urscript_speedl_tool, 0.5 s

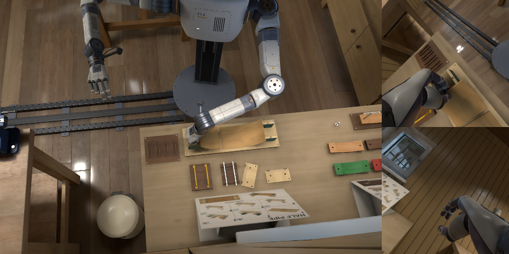R -330 1196 575, 19 62 -76, 15 -79 -60, 22, tips 15 28 124, 24 65 125, 6 65 125, -10 40 66, -22 39 59. L 58 1437 492, 44 90 4, 90 -44 6, 0, tips 15 -40 124, 23 -55 125, 7 -53 124, -10 -42 56, -22 -42 51. Base. Camera 1528, 1 94 35, 100 -1 0

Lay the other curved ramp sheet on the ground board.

speedl(in_tool([0.000, 0.000, 0.000, 0.00, 0.00, 0.00]), a=5) # right
rq_move(196) # right
set_thumb([0.000, 0.000, 0.000]) # right
set_index([0.000, 0.000, 0.000]) # right
set_middle([0.000, 0.000, 0.000]) # right
set_ring([0.000, 0.000, 0.000]) # right
set_little([0.000, 0.000, 0.000]) # right
speedl(in_tool([0.000, -0.009, 0.026, -0.06, 0.00, 0.02]), a=5) # left
rq_move(255) # left
set_thumb([-0.003, 0.001, 0.001]) # left
set_index([0.000, 0.000, 0.000]) # left
set_middle([0.000, 0.000, 0.000]) # left
set_ring([0.000, 0.000, 0.000]) # left
set_little([0.000, 0.000, 0.000]) # left
set_base([0.000, 0.000, 0.000])
